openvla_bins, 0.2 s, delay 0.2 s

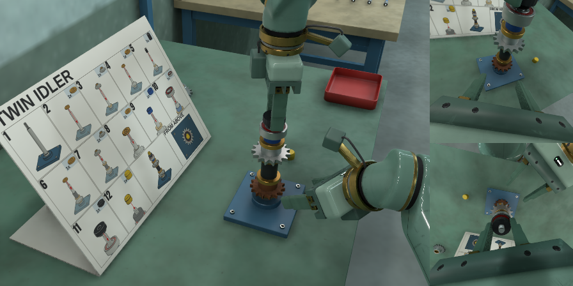R 99 -45 748, 0 80 60, 3 60 -80, 37. L 150 84 762, -47 16 87, 79 -36 49, 64. Base. Camera 610, 0 -80 -60

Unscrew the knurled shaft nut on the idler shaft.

128 128 128 128 189 173 131 128 128 128 128 128 128 149 128 128 128
